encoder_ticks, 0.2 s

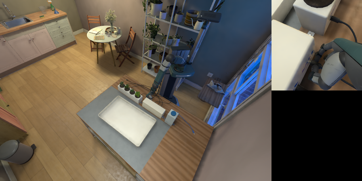R joints 54 50 109 -1 93, 404 -425 850, 68 9 -73, -54 -62 -57, 2, tips 19 35 105, 23 58 109, 6 45 62. Torso joints 707. Base. Camera 1271 -690 2159, -63 6 -77, 7 100 2
2668,2618,3292,2032,3102,2,19,35,105,23,58,109,6,45,62,707,0,0,2048

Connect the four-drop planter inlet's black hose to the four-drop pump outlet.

2665,2619,3276,2050,3111,1,21,48,99,23,40,96,6,45,62,708,0,0,2048
